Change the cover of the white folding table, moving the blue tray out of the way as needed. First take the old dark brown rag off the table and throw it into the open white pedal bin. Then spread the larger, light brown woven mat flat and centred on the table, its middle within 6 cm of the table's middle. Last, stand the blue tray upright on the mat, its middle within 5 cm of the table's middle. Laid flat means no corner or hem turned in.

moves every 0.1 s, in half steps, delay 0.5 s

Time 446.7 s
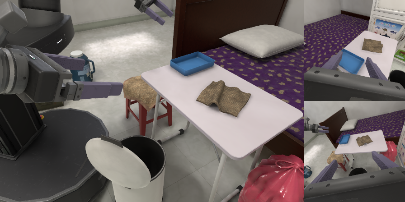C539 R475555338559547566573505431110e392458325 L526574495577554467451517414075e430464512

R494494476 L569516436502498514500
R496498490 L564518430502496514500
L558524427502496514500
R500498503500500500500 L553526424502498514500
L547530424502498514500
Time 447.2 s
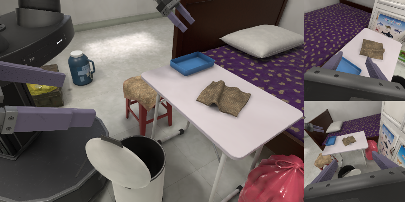C539 R473550317569550552560501420110e387456327 L548577479570564469451512414075e443471510

R499498501 L542532420503496513500
L538534416502496511500
L535534416501498513500
L535542421502498514500
L533552428502498514500
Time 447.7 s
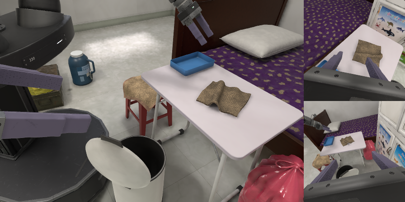C539 R472549315570550551559500419110e387456327 L564584458560574472452506413075e459484504

L529558439501498510500
L525560456501498504500
L523562469
L521566481
L518558490
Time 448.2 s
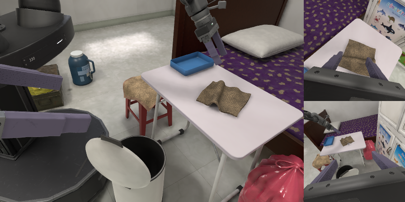C539 R472550315570550551559500419110e387456327 L575598433549583474453500411075e474501488

L512546495
L506526498
L501510501
hold
hold
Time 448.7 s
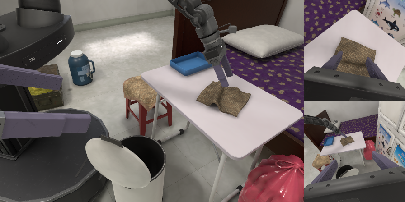C539 R472550315570550552559500419110e387456327 L580614427548584475454500411075e479520477

hold
hold
L499496501
R497496503 L499494501
hold
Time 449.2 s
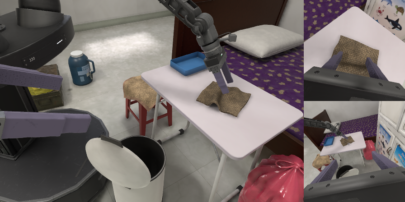C539 R472550315570550552559500420110e387456327 L581618426548584475454500411075e479523475

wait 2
R499500501 L499500501
R499510501e500510500 L499510501e500510494
R499524501e500524500 L499522501e500522494
R499528501e500530500 L499526499e500530497
R499520501e500524500 L500520500e500526500
L499508501
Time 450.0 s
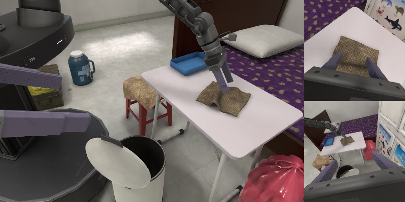C539 R472549315570550552559500420110e386456327 L581618426548584475454500411075e479523475

hold
hold
hold
hold
L499500501
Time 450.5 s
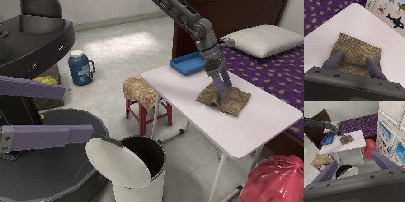C539 R472555315570550552559500420110e386462327 L581623426549584475454500411075e479528475

L499504501
L499508501
L500508500
L500510500
L497510500
L497508500
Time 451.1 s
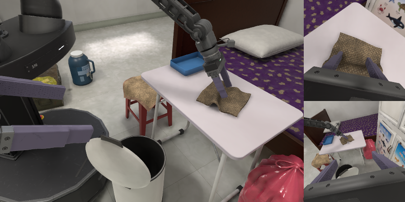C539 R472555315570550552559500420110e386461327 L581624426548584475454500411075e479529475

L499508501
L499510501
L499510501
L499510501
L499510501
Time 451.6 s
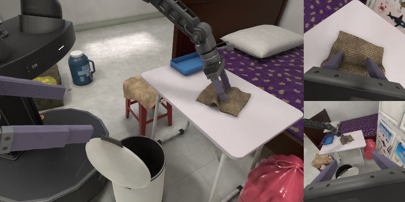C539 R472555315570550552559500420110e386461327 L581627426548584475454500411075e479531474

L499512501
L499498501
hold
hold
hold
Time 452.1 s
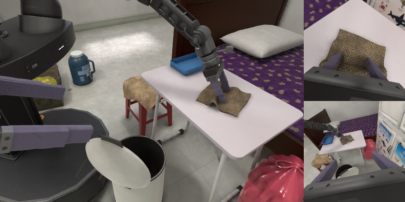C539 R472555315570550552559500420110e386461327 L581629426549584475454500411075e479533473

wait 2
L497500500
L497502500500500500490
L497502500500500500490
L497502500500500500490
hold
L497502500500500500490
L499502501500500500490
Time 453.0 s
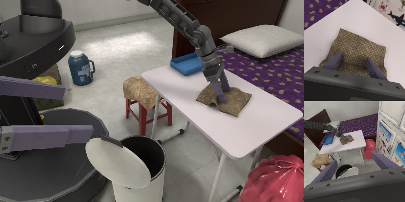C539 R472555315570550552559500420110e386461327 L581629426549584475454500411075e479533473

L497500503500500500490
L497502503501500501490
L499502501501500501490
L499500501500500500490
L499502501500500500490
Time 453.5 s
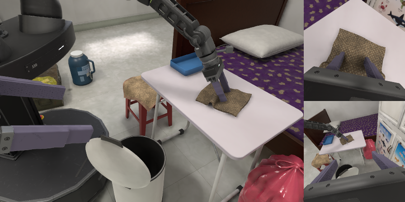C539 R472555315570550552559500420110e386461327 L581629426549584475454500411054e479533473

L499502501500500500490
L499500501500500500490
L499502501500500500490
L499502501500500500490
L499500501500500500492
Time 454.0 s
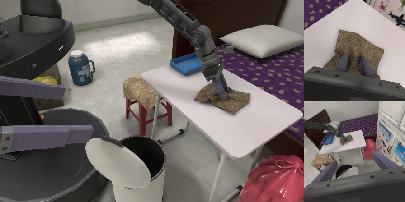C539 R472555315570550552559500420110e386461327 L581629426549584475454500411030e479533473

L497502503500500500493
hold
hold
hold
hold
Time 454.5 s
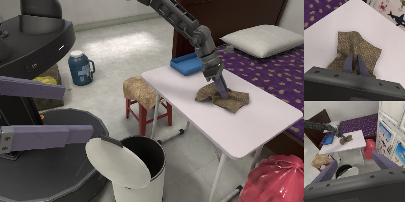C539 R472555315570550552559500420110e386461327 L581629426549584475454500411008e479533473

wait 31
L490482498501500501500
L482460495501502501500
L472434490501504501500
L463418488501506504500
L452414481501506504500
L440420478502506506500
L425432473502506506500
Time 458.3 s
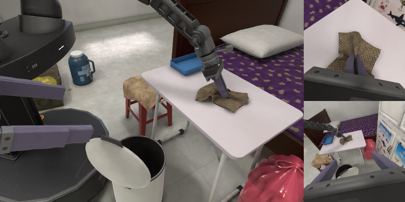C539 R472555315570550552559500420110e386461327 L579625426548584475454500411007e479528475

L416446468502508506500
L409464466503508503500
L402478464503506503500
L400490463502506506500
L400496463502506506500e476448470
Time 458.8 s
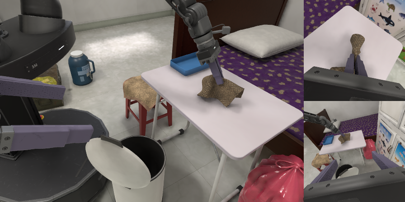C539 R472555315570550552559500420110e386461327 L567606421545586474450500414007e475504481

L399500464501506504500
L397500462501506504500
L400506465502506506500
L400512465504506504500
L403524466503506503500
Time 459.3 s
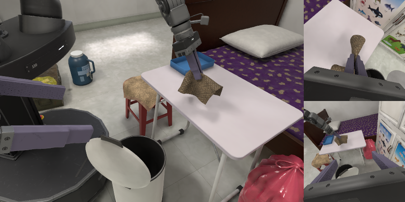C539 R472555315570550552559500420110e386461327 L539599411540588474444501417007e467485476

L408538469501506504500
L418556474502506506500
L429570477
L444580482
L460588488499502501500
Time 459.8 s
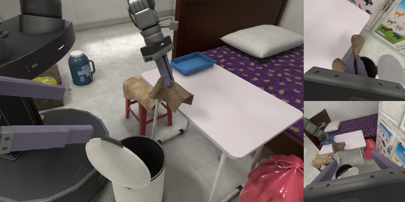C539 R472555315570550552559500420110e386461327 L514601401536590474440501420007e462476467

L474594491
L483598496499500499500
L490598498
L494596500
L496592501
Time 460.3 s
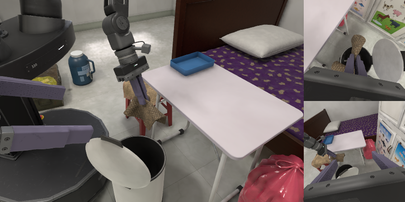C539 R472555315570550552559500419110e386461327 L495620395532591474437500422007e472492461

L496580501
L496556501
L497534503
L499516501
hold
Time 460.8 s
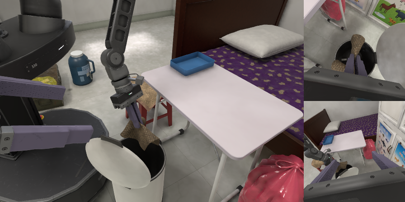C539 R472555315570550552559500419110e386461327 L491650393532591474437500422007e479519459

hold
hold
hold
hold
hold
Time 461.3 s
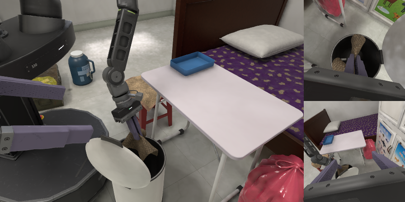C539 R472555315570550552559500420110e386461327 L491659393532591474437500422007e479528458

hold
hold
hold
hold
hold
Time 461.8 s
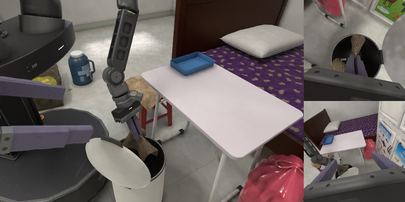C539 R472555315570550552559500420110e386461327 L491659393533591473437500422007e479528458

hold
hold
hold
L499498501500500500540
L499498501500500500540
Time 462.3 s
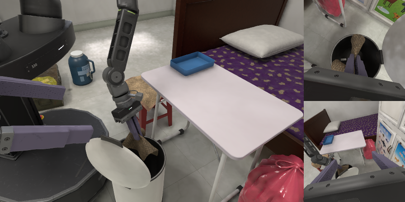C539 R472555315570550552559500420110e386461327 L491659393533591473437500422007e479528458

L501498501500500500540
L501498501500500500539
hold
hold
hold
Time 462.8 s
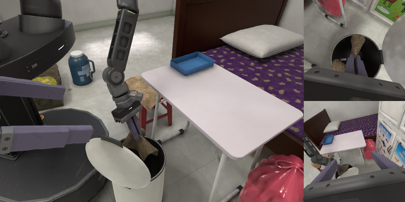C539 R472555315570550552559500420110e386461327 L491659393532591474437500422007e479527458

L499500501
hold
hold
hold
hold
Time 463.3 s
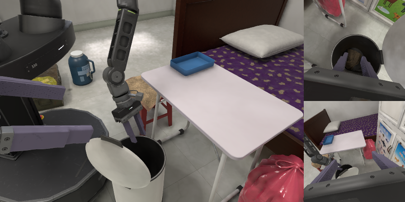C539 R472555315570550552559500420110e386461327 L491659393532591474437500422050e479527458

L499488501
L499468501
L499442501
L497416503
L497400503
L496396504
L496394504
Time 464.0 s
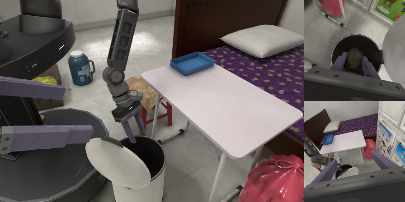C539 R472555315570550552559500420110e386461327 L491657393532591474437500422050e479525458

L498392507
L503394516
L510400529
L518414545500492500500
L526434560500480497500
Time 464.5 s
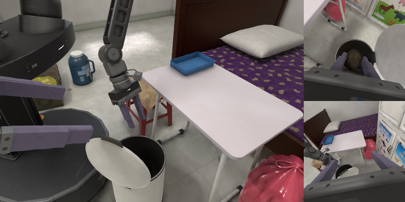C539 R472555315570550552559500420110e387461327 L490633394533591473437500422050e475500462

L532454573500470494500
L540470585500464494500
L544482592500464494500
L545492599500466494500
L546498603500466494500
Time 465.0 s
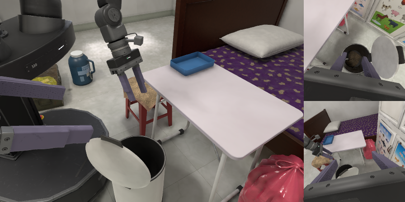C539 R472555315570550552559500420110e387461327 L494605404535590476443501418050e461476471

L547498602500466494500
L547496602500466494500
L545496602500466494500
L545496602500466494500
L546496603500464494500
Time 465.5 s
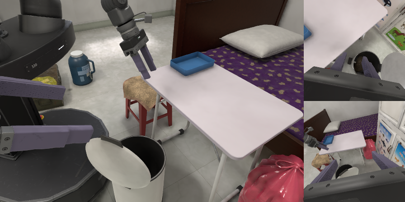C539 R472555315570550552559500420110e387461327 L506600429546588489473503404050e455471481

L545498602500466494500
L545498602502466493500
L545496602502466493500
L545496602499466493500
L542498602499466493500
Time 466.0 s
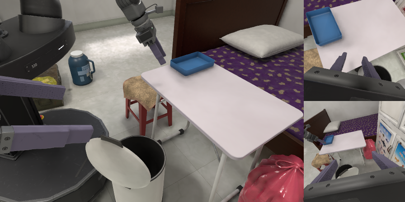C539 R472555315570550552559500420110e387461327 L519600458551586505506503400050e452471489

L542502599500464494500
L540512590500466494500
L535528576500472494500
L530546559502482496500
L523560538
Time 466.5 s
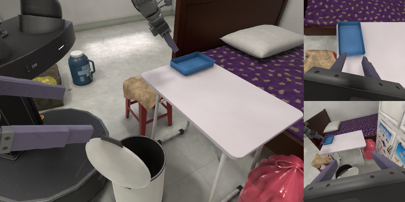C539 R472555315570550552559500420110e387461327 L530599483552583521535502406050e453474494

L517560522
L512550511
L505534503
L501514501
hold
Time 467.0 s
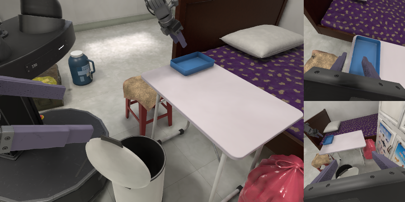C539 R472555315570550552559500419110e386461327 L541610505548581533557500418050e461486497

hold
L497498500
L495504497
L489516494
L488526492
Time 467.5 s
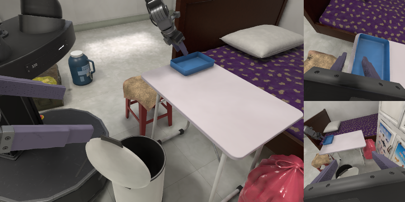C539 R472555315570550552559500420110e386461327 L543618507548581533557500418050e465492497

L492532494
L495532497
L497528500
L497520500
hold
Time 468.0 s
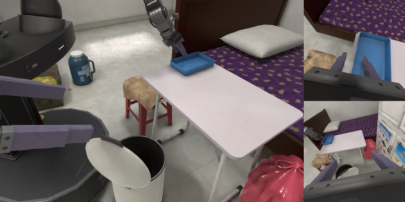C539 R472555315570550552559500420110e386461327 L541622505548581533557500417050e466494498

hold
hold
L500498500499500499460
L500500500500500500460
L499500501500500500460
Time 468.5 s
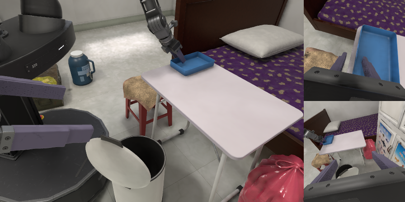C539 R472555315570550552559500420110e386461327 L541628505548581533557500418050e468500498

hold
L499498501500500500460
L499498499
hold
hold
L499498501
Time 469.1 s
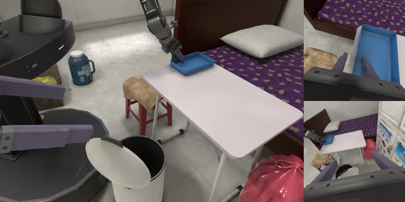C539 R472555315570550552559500420110e386461327 L541628505548581533557500418036e468500498

hold
hold
hold
L502476493500502500500
L506454479500506500500
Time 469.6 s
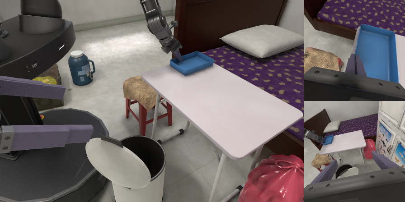C539 R472555315570550552559500420110e386461327 L541628505548581533556500417003e468500498

L510442460500508500500
L515442444500508500500
L520458423500510500500
L523478411500510500500
L524492407499510499500
L526496405499510499500
